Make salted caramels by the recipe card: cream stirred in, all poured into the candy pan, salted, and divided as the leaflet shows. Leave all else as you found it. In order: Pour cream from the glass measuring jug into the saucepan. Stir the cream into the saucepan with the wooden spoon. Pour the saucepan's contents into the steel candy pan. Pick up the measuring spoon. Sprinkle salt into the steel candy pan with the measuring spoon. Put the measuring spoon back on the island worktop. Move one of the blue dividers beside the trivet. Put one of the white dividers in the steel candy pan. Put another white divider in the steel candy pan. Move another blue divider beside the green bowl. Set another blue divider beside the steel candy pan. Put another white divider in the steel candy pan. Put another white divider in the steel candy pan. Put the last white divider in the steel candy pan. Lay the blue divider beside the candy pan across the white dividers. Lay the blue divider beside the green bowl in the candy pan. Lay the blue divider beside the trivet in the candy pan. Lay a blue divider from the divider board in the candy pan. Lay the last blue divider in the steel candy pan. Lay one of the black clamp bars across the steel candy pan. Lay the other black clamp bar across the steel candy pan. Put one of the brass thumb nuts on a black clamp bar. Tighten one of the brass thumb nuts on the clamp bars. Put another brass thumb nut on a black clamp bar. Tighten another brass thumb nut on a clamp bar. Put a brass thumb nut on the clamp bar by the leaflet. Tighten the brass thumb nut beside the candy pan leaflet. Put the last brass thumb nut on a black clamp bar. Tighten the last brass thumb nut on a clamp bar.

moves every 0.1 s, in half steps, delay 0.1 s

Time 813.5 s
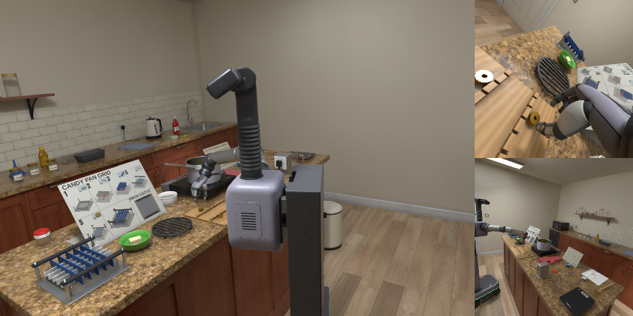C515 R444647618500600500429500430024t513514604i513564606m505537563r492534556e509585586

R498544498
R498532498502500500500
R500526498
R500516498
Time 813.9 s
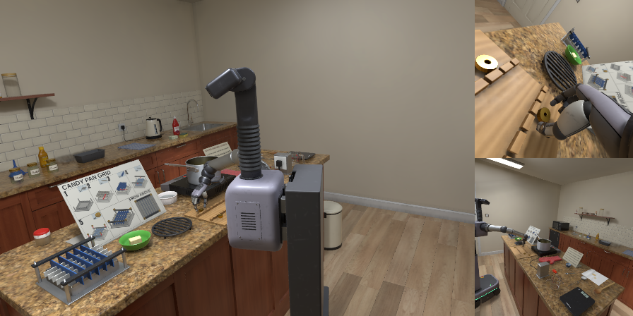C515 R443656618500600500430500429024t513514604i513564606m505537563r492534556e505586586

hold
hold
hold
Rt500505500i500494499
hold
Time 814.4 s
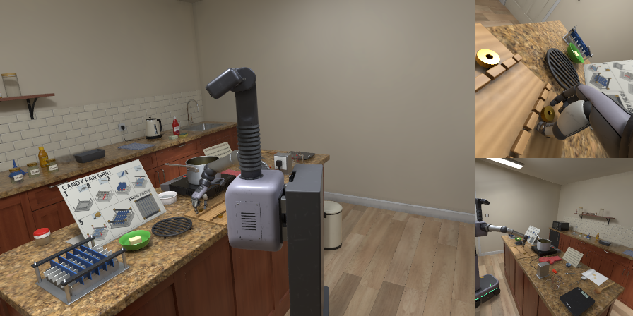C515 R443658618500600500430500429024t513514604i513564606m505537563r492534556e504587586

Rt500505500i500495500
Rt500504500i500497500
Rt500504500i500496500
Ri500496500
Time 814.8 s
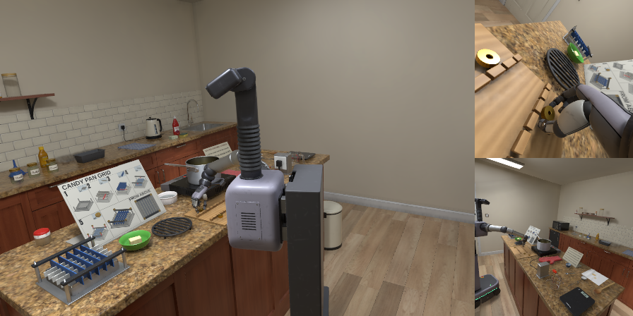C515 R443658618500600500430500429016t513519604i513558605m505537563r492534556e504587586

Rt500504500i500496500
Rt500504500i500496500
Rt499500500i500499500
Rt500504499i500495499m500500499r500500499
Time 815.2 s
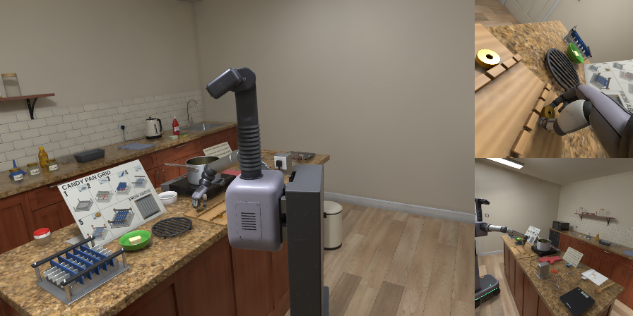C515 R443658618500600500429500429011t513522605i513555606m505537563r492534556e504587586

Rt500510497i501490497m500500497r500500497
Rt501513497i502488496
Rt501512497m500500497
Rt501513497i502487496m500500497r500500498
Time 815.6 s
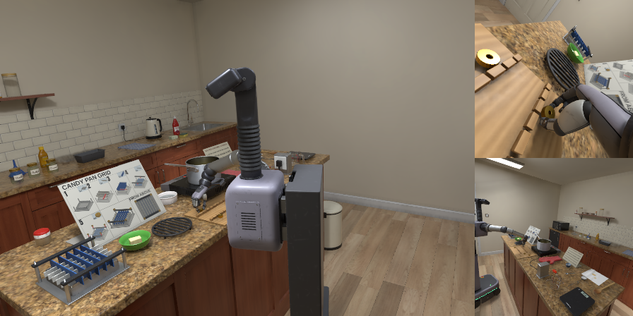C515 R443658618500600500429500429010t513523604i513553605m506537560r492534553e504587586

R500490498r500500498
R500476498m500500497r500500498
R500454496
R500432496i502488496m500500497r500500498
